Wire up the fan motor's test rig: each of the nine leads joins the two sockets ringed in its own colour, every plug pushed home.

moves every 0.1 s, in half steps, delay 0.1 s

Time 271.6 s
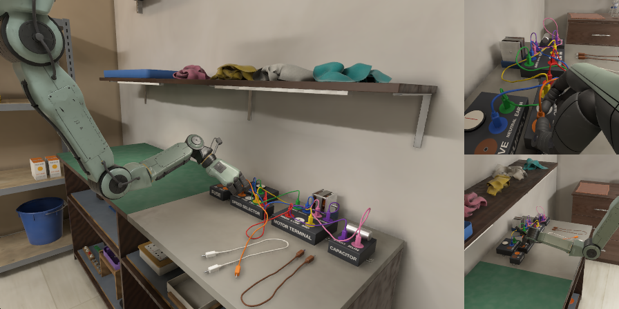C514 R512606507549581531558496418000t520544628i525569631m508554576r487552568e409577447

R500516500
R502516499
R502516499
R500514500
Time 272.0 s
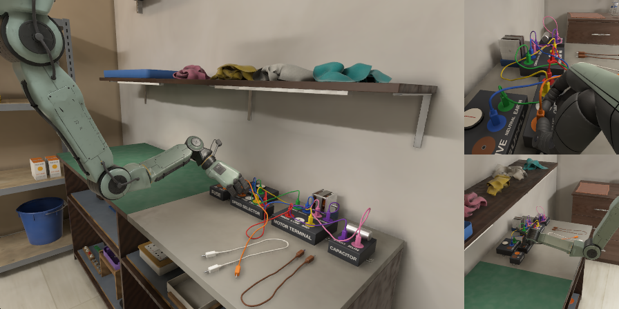C514 R512608507549581531558496418000t520544628i525569631m508554575r487552567e409577446

hold
hold
R500504500t503514493i502486492
R500500500t500501500i500499500
Rt500499500i500501500
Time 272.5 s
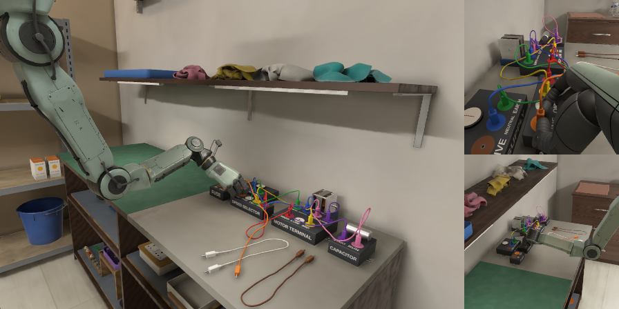C514 R512608507549582531558496418000t519544628i524569631m508554575r487552567e409578446

hold
Rt500499500i500501500
Rt500499500i500501500
Rt500496500i500503500
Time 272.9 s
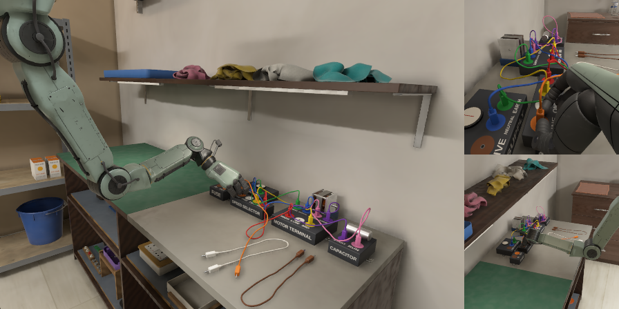C514 R511608507549582531558496418002t520542628i525571632m508554575r487552567e409578446

Ri500503499
Rt500498500
R500498500t501500500m500499506r500498505
R503492501t502501500i499500500m500497509r500497508
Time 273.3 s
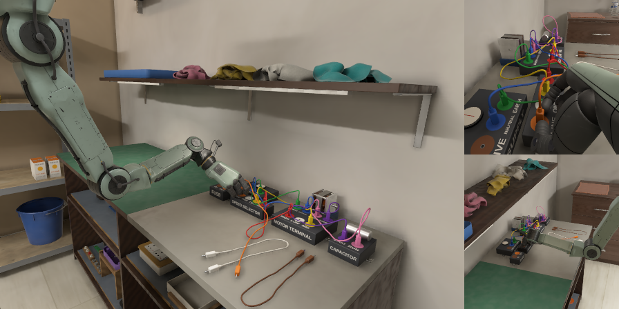C514 R511608507549582531558496418006t520539628i525574631m508554575r487552567e409578446

R503484501m500499510r500498509
R503482501m500500507r500499507
R503482501t501500500m500501505r500500505
R504482503
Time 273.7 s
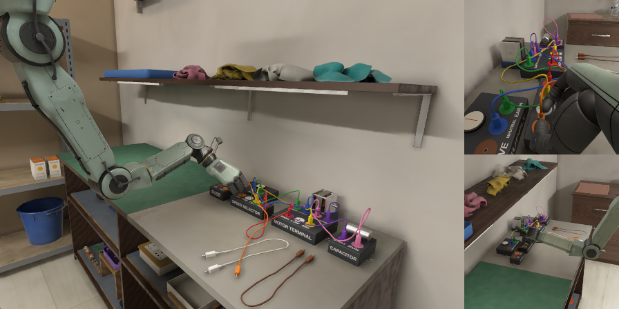C514 R512605507549582531558496418005t521540628i524574631m508553587r487549577e409577447

R504484503r500500502
Rm499500501
R500498500
Rt500501500i500498500
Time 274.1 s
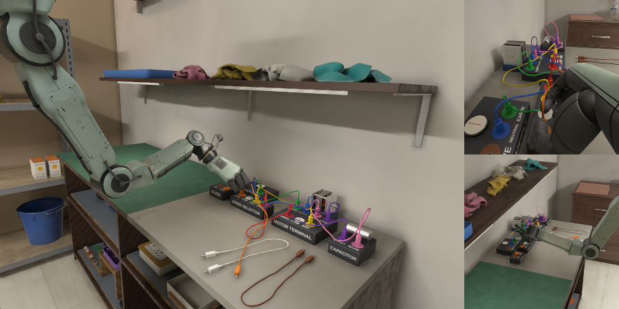C514 R513602507549582531558496418005t522540628i524574631m508553589r487549580e410577448

Rt500504500i500495500m500500501
hold
Rt500504500
Rt501505498i501494497m500500499r500500499
Rt500499500i500499499m501500500r500499500
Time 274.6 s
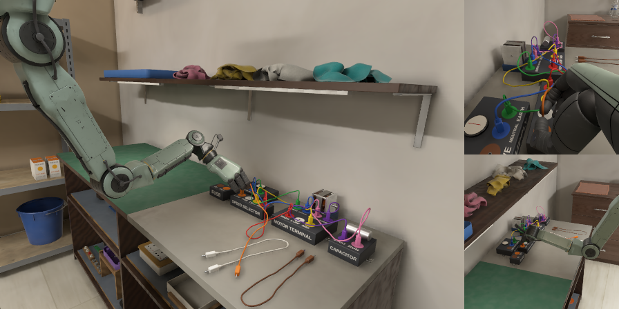C514 R513602507549582531558496418000t522543628i524569631m508552590r487549580e410577448

Rt500500499i500498499m501500500
R500506500t500499501i500501501m500500501
R500512500
R499514498r500501500
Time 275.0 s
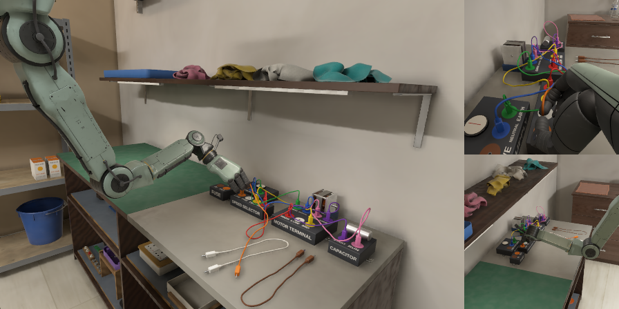C514 R513603507549582531558496418000t522544628i525567630m509552589r487548580e410577448

R499518498
R499524498
R499530498t498499502
R499534498t498500501i500498500m500500499r500500499
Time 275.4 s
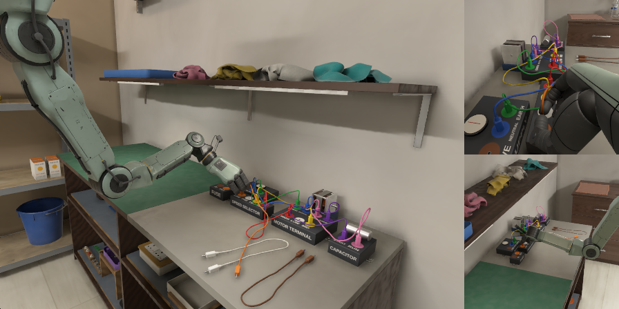C514 R512604507550581531558496418000t524545627i525568630m508552590r487549580e410577447

R499530498t498505499i500494498m500500496r500500497
R498534496t499509497i502491496r500500496
R498536496t499511496i502489495m500500496
Rt499512495m500500496r500500497
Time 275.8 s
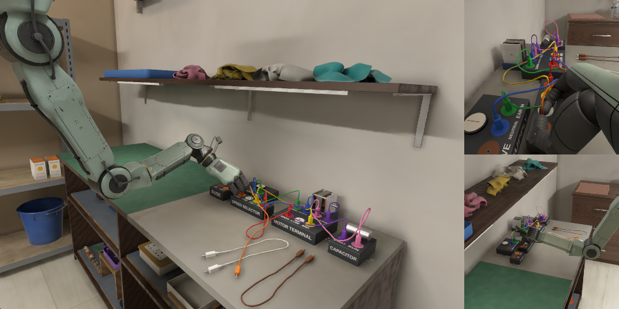C514 R512605507550581532558496419000t525545627i525568629m508553587r487549577e410577447

Ri501487494m500500496r500500497
Rt499513494m500500496r500500497
Rm500500496r500500497
R498532496r500501497
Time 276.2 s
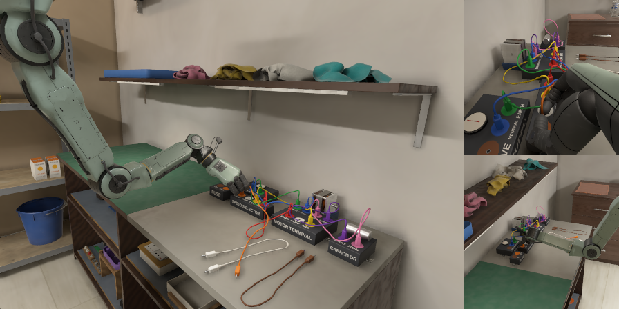C514 R512605507550581532558496419000t525545627i525567629m508553582r487549573e410577447

R499518498t499510496i502490496m500500501r499500500
R500504500t498504500i501497500r500499505
R500500500t497499501i499502501m500500509r500499507
R500498496t497497501i499504501r500500507
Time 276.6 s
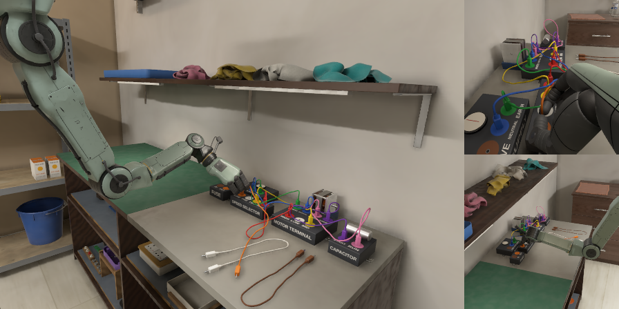C514 R512605507549582531558496418000t525545627i525567630m508553581r486549573e410577447

R494484474t497492501i498509501m500500503
R485468447498500501500t498488502i499509500m500500503r500500502
R485466416489496510500t499491501i499506500
R488476392478492518500t500497500
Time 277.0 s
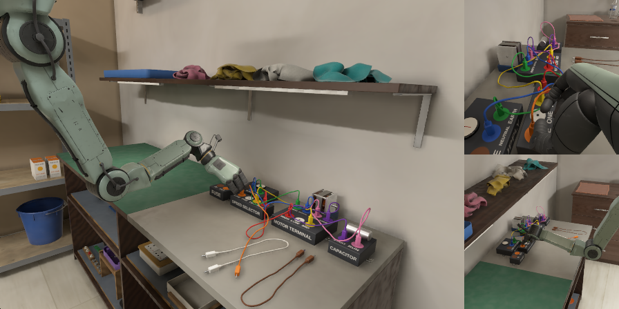C514 R511601501548582530558496419007t522538629i524575631m508552587r486549580e408579444

R495486382468488525500
R499492382460486531500
R500498384454486538500t500501500
R501502386449484541500
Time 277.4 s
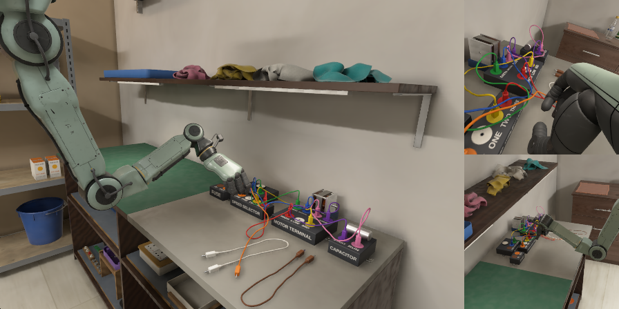C514 R508598476530594514566490426011t522535629i523577631m508552590r486548580e407581436

R502506387447484542500
R502510392445484543500
R503514394445482543500
R504518391447482542500
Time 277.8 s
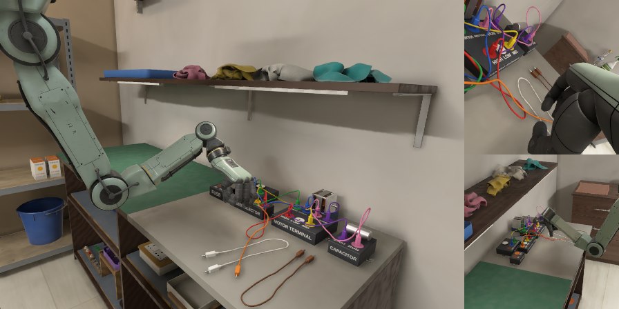C514 R507599449499598478579487440010t522535629i523577631m508552590r486548580e413579435

R502522387448482539500
R501526386450484538500
R501530386454486534500
R501534390461486529500
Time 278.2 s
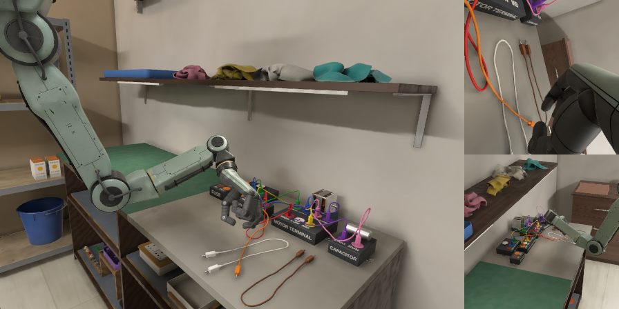C514 R506603423476578442589493455010t522536629i523577631m508552590r486548580e416579431

R499538409472490521500
R498538434484494513500
R500524464491496504500
hold
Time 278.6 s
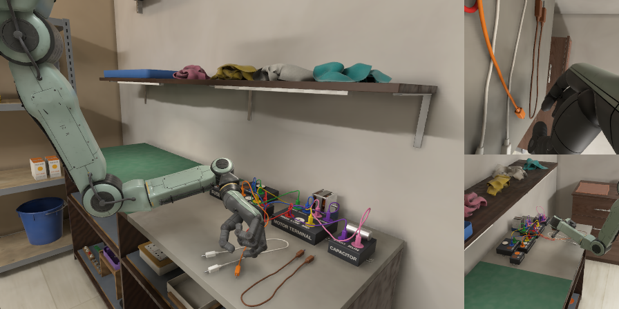C514 R505610402469559426592501462010t522536629i523577631m508552590r486548580e413581426

hold
hold
R500524500
R498544501
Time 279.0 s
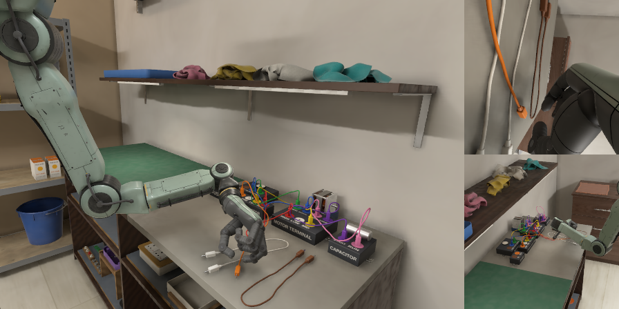C514 R505611401470558424593500463010t522536629i523577631m508552590r486548580e412581426

R499542503
R501530502t500501500i500498500
R500516500t500504500i500495500
hold
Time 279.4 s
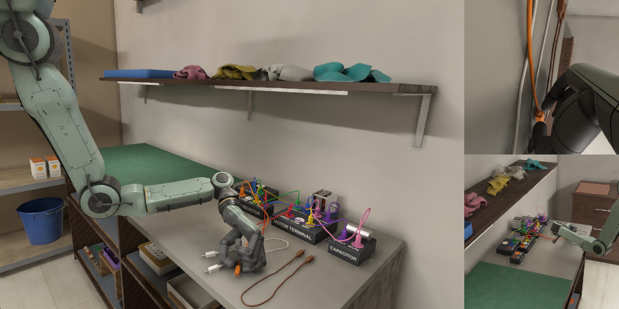C514 R505619401470558424593500463010t522536629i523577631m508552590r486548580e412581426

Ri501495500
R500504500501500502500t501502500i501494500
hold
Rt500502500i501494500
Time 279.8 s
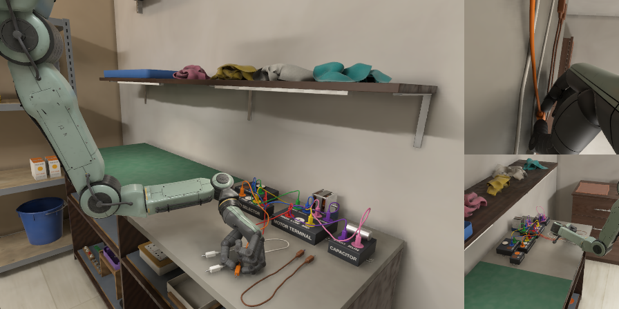C514 R506619401470558424593499463005t522539629i524574631m508552590r486548580e412581426

Rt500503500i501494499
R496506500t500503500i501494499
Rt500499500i500498499
Rt500503498i501494497m500500498r500500499
